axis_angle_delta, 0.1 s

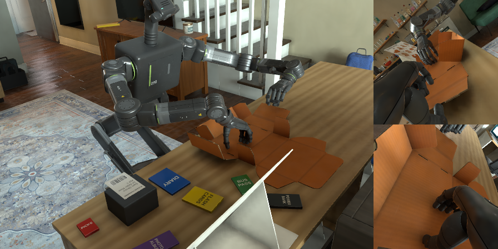R 601 -60 17, 1 0 -100, 21 98 0, 56, tips 15 11 124, 21 80 125, 4 83 125, -12 86 122, -28 87 109. L 569 251 40, 2 -46 -89, -3 89 -46, 25, tips 16 -19 106, 16 -75 107, 6 -44 74, -10 -40 66, -21 -39 60. Base. Camera 1282 -980 728, -63 61 -48, 72 69 -6

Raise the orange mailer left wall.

right position: -0.2 -0.1 -1.2; rotation: 0.19 0.94 0.28 0.4; gripper: 5.9; thumb: 0.1 0.0 0.0; index: 0.0 0.3 0.1; middle: 0.0 0.1 0.0; ring: 0.0 0.0 0.0; little: 0.0 0.0 0.0
left position: 0.1 -0.4 -0.2; rotation: -0.95 0.31 0.04 0.6; gripper: 2.3; thumb: -0.1 -0.2 -0.1; index: 0.0 0.0 0.0; middle: 0.0 0.0 0.0; ring: 0.0 0.0 0.1; little: 0.0 0.0 0.1
base: 0.0 0.0 0.0
